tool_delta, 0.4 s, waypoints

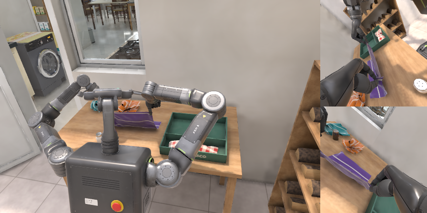R -95 676 1016, -8 100 1, 12 0 99, 0, tips 13 41 125, 17 50 125, 7 45 63, -10 43 56, -22 41 51. L -336 680 1066, 4 100 5, -99 3 11, 0, tips 16 -40 123, 17 -54 124, 7 -45 63, -10 -43 56, -22 -42 51. Base. Camera 1605, -3 53 85, 100 6 0

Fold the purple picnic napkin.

R496535467500500500500t504523491i504477489m499500500r500500500l500500500 L463493469504492498500t501483493i502515494m500500501r500500500l500500500 B500500500
